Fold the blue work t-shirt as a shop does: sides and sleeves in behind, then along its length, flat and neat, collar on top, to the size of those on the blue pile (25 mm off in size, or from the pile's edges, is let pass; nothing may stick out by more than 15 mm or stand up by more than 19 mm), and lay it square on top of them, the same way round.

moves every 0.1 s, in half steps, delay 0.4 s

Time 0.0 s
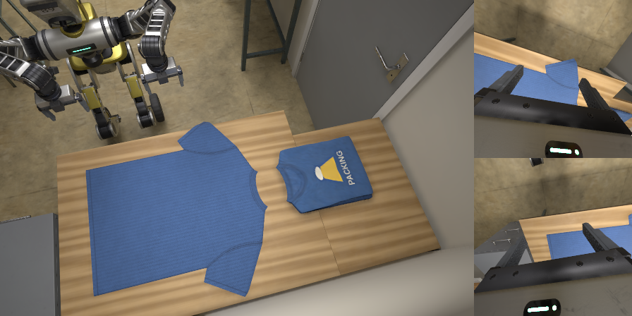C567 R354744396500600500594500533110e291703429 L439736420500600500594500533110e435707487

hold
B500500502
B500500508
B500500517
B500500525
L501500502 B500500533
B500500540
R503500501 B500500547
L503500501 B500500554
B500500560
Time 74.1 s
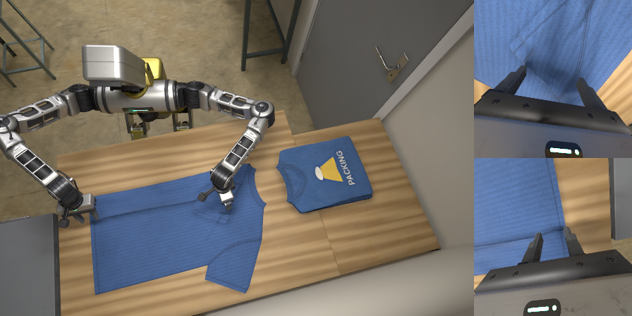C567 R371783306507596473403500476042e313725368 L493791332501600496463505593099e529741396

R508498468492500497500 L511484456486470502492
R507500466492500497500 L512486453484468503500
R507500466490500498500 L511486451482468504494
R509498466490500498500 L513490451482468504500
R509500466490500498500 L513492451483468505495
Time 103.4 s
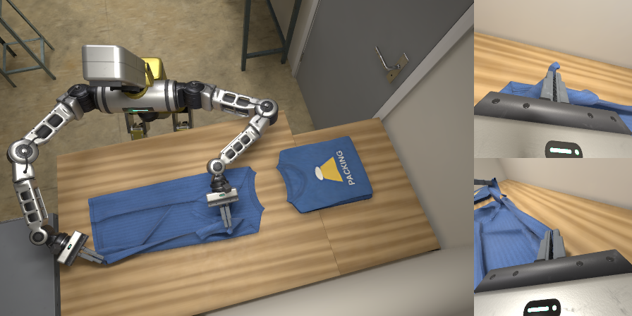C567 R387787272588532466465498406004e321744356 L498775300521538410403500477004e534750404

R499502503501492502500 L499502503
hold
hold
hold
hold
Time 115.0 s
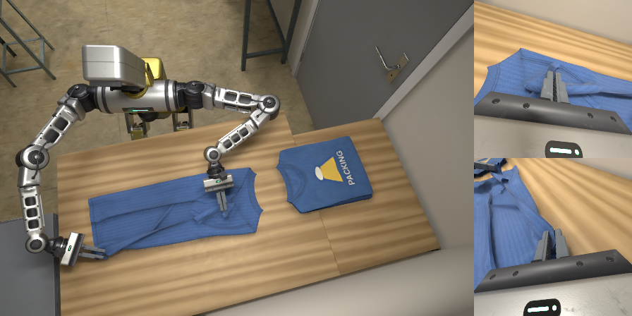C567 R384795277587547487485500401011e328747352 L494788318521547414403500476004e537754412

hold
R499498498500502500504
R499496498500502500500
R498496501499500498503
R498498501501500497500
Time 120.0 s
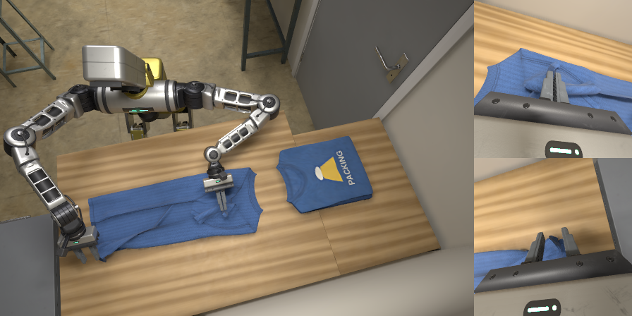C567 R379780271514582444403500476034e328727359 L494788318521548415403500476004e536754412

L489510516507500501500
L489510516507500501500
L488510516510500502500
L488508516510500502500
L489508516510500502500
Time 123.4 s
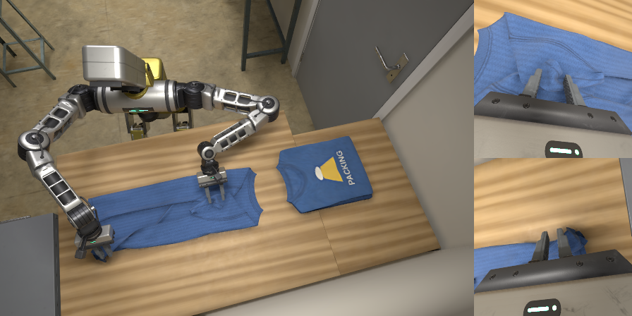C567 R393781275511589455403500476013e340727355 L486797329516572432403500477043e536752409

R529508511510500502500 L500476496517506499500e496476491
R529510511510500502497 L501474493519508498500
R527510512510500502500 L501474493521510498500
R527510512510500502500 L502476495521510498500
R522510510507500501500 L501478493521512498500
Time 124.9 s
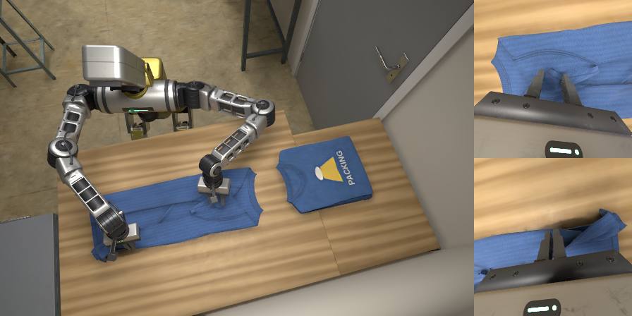C567 R411788283505597475403499476004e361734352 L488784323508594467402513514034e530741398

R503510503503500501500 L503496488511530495497
R502510504 L501498488511528495500
R501508502 L504500489512528497497
R498508501 L504502489510526498500
R499508503502500499500 L502500490508526499497
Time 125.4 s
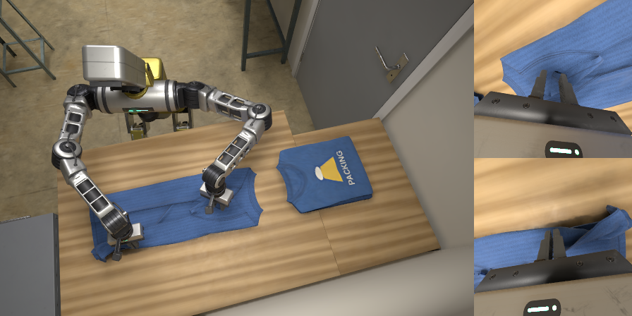C567 R413791285505597478403499476004e363736351 L489783319505598479413515547022e525738391

R499508503 L500500491508526499500
R498508501 L502502490508524499500
R498510501 L502502490508522499500
R501508502 L501502493506522499495
R501506502 L502504495506522499500
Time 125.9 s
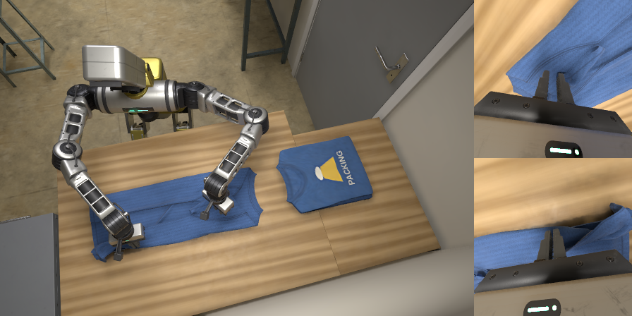C567 R413793285505598479403500476004e363737351 L490783316503599487427511567016e523737387

R501506502501500502500 L501504493506522499500
R498508501 L501502493504520500500
R500508500 L502502495504520500497
R500506500 L502504495504518498500
R500506500502500499497 L501506493504516498500
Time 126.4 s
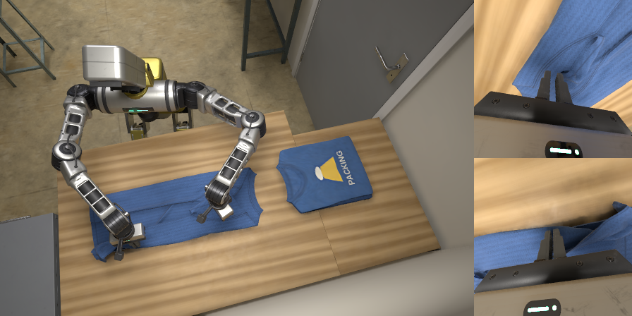C567 R413795286505598479403500476004e363737351 L491784314501600494445506583011e519738383

R499504503 L502504495503516501500
R501504502500500500507 L501504497503516501500
R500504500 L501504497502514499500
L500504496502512499504
R498502501500500500497 L501502497503508501504
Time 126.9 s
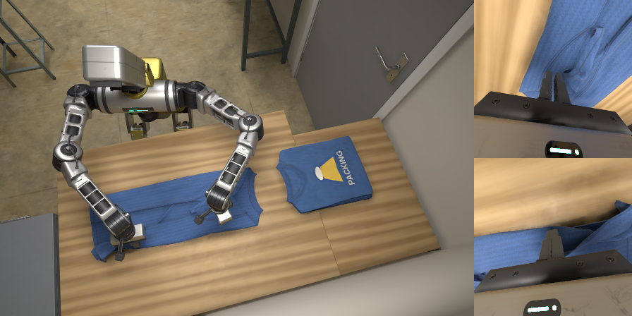C567 R413797286505598480403500476000e362738351 L491785312501600497460503592007e518739380

L500500500
R500500500500500500507 L500500500500500500497
hold
hold
R500500500500500500497
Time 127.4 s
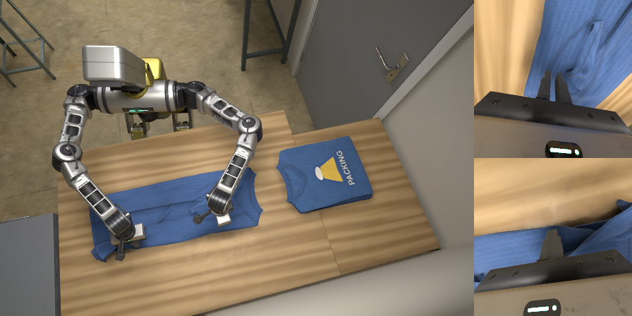C567 R413798286505598480403500476000e362738351 L491785312500600499468501595011e517739379

hold
R500500500500500500507
hold
hold
R500500500500500500497
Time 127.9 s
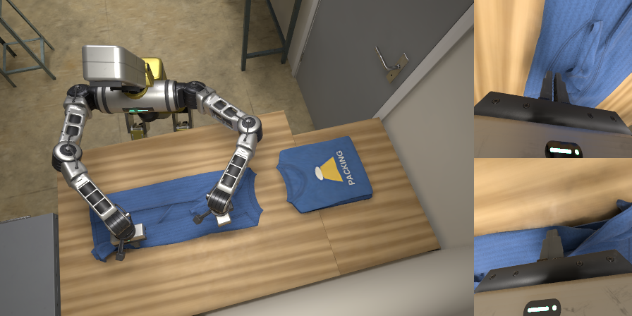C567 R413798286505598480403500476000e362738351 L491785312500600499468501595005e517739379

hold
R500500500500500500505
R496500502500500500507
R493502503
R486502504502500499497
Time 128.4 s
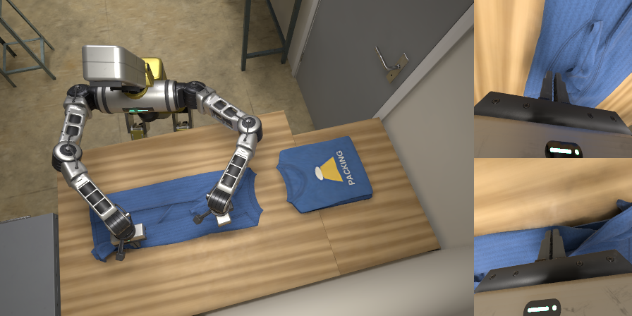C567 R413798286505598480403500476000e362738351 L491785312500600499468501595005e517739379

R485502506
R484502507503500501507
R482504508
R478504510503500501500
R476504510502500499497
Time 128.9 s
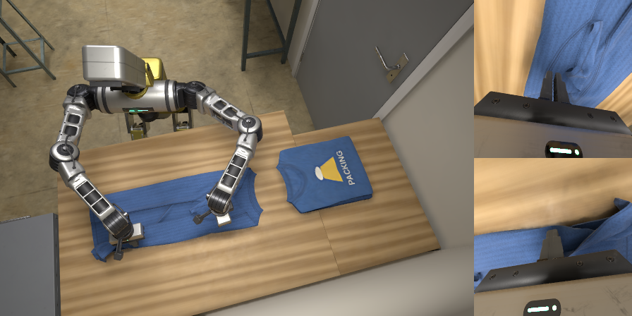C567 R410798287505598481403500476000e359737350 L491785312500600499468501595005e517739379

R474502511502500499500
R473502512503500501500
R471502513505500502507
R469504514
R469504514503500501497
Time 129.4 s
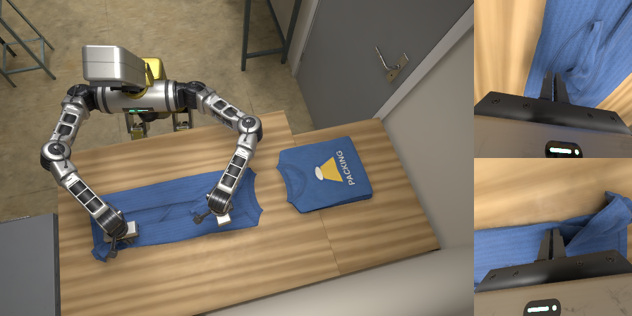C567 R405799290505598482403500476000e352736351 L491785312500600499468501595005e517739379

R469502514503500501500
R471500513e475488507
R470502511504500500509e477490508
R474502509
R475502507503500501500
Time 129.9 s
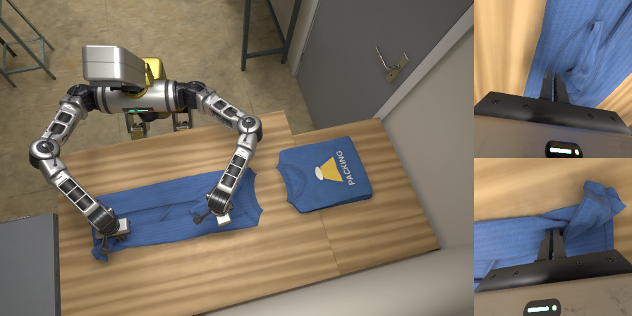C567 R396800293504599485403500476004e344734352 L491785312500600499468501595005e517739379

R476500506503500501500
R478500505
R480500504503500501500
R482500504
R484502503
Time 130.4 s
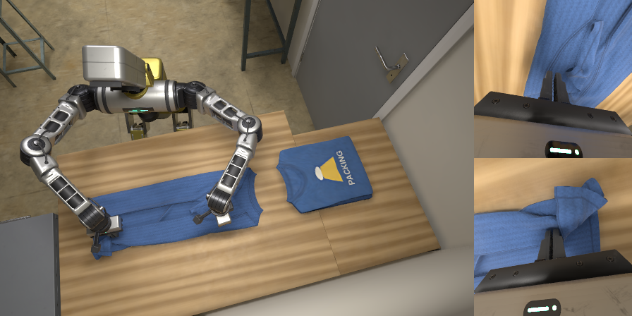C567 R389800296503599488403500476003e338732354 L491785312500600499468501595005e517739379

R486500502
R492500501503500501500
hold
hold
hold
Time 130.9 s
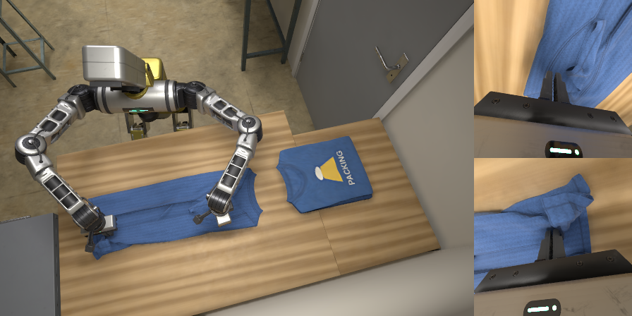C567 R384800297503599489403500476003e334732355 L491785312500600499468501595005e517739379

L501508502
L501518502502502499500
L502524504503504501500
L500528504503506501500e502504499
L502530504503506501500
L502532504504506500500
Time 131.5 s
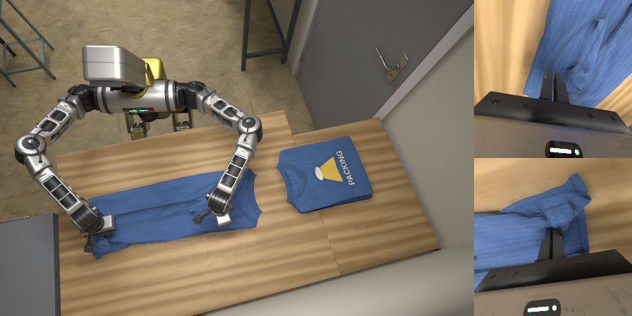C567 R384800297502599490403500476003e335732354 L491787312500600499468501595005e517740379

L502532504505504502500
L501530502503504501500
L501524502503504501500
L502520504503504501500
L501510502502502499497
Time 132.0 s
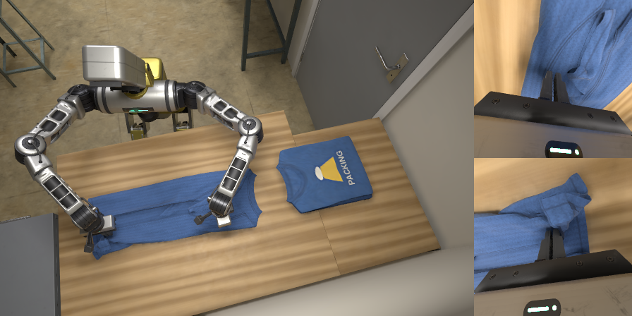C567 R384800297502599490403500476003e335732354 L492795313500600503473497596005e518742379

L501504502500500500500
L500500500500500500507
hold
hold
hold
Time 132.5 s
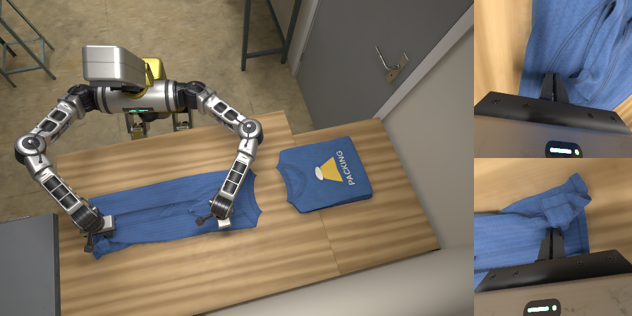C567 R384800297502599490403500476003e335732354 L492800314499600505476495597000e518744379

L500502500
L500504500
L500504500
L500504500
L500504500
L500506500
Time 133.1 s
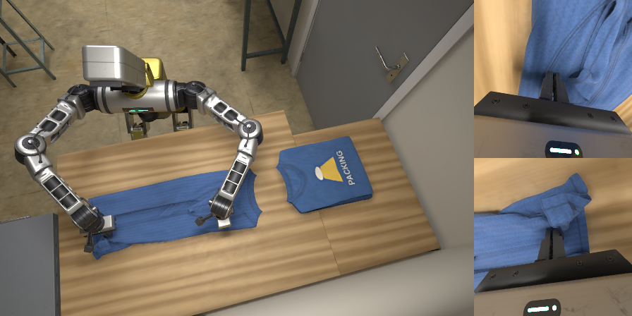C567 R384800297502599490403500476003e335732354 L492800314499600505476495597004e518744379

hold
L500504500
L500504500
L500506500
L500506500
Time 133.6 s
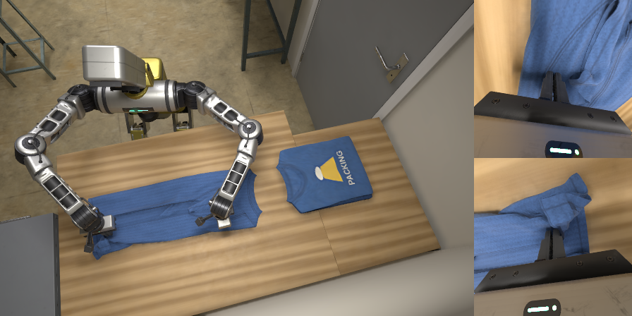C567 R384800297502599490403500476003e335732354 L492801314499600505476495597004e518745379

L500506500
L499506503500500500506
L498508505
L499508507500500500507
L499506507
L499506507503500501506
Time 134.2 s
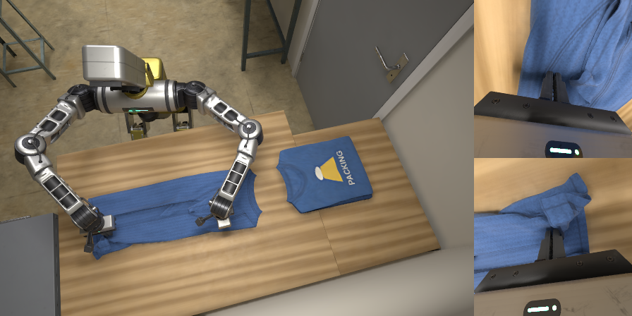C567 R384800297502599490403500476003e335732354 L492801314499600505476495597005e518745379

L498506510
L498508510502500499507
L498506510
L499508507501500502506
L498508510
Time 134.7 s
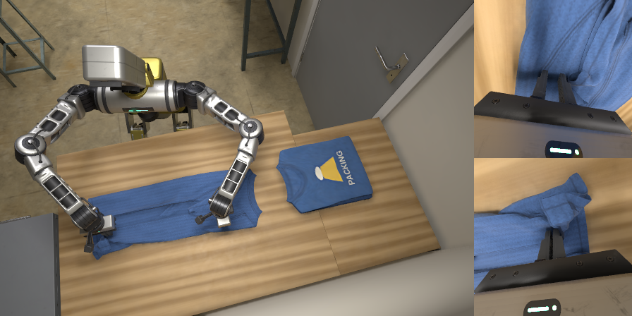C567 R384800297502599490403500476003e335732354 L491801315499600504476495597022e519745380

L498508510502500499506
L498506510
L500506509503500501507
L499508512503500501500
L498508510502500499506
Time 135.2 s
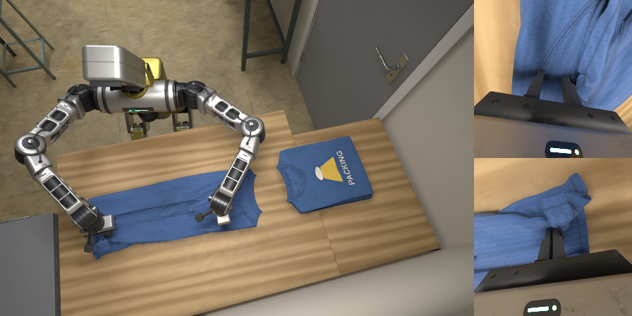C567 R384800297502599490403500476003e335732354 L491801317499600504476496597040e520745381

L498506510
L500508509503500501506
L499508512
L498508510503500501506
L498508510
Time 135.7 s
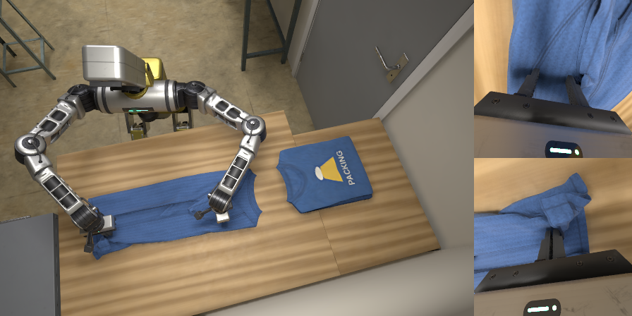C567 R384800297502599490403500476003e335732354 L490801319499600503476496597054e521745382

L500508509504500498506
L499508512
L498508510503500501506
L499506512
L500508509504500500506
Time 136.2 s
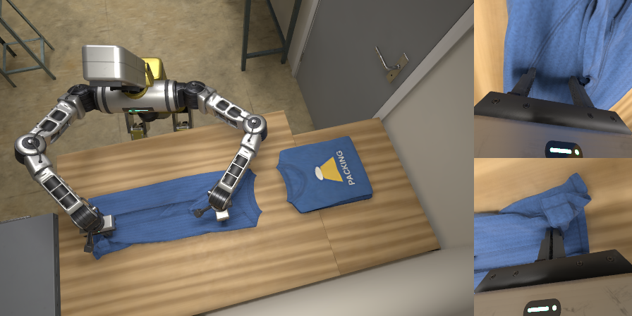C567 R384800297502599490403500476003e335732354 L490801320499600503476497597066e522745384

L498508510
L500508509504500500506
L499508512
L498510510503500501507
L499508512
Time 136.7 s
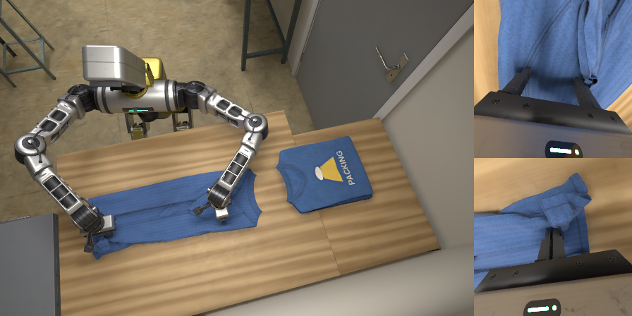C567 R384800297502599490403500476003e335732354 L489801323499600503476496597084e523745385

L500508509504500500506
L499508512
L499508512504500500506
L499508512
L500508509
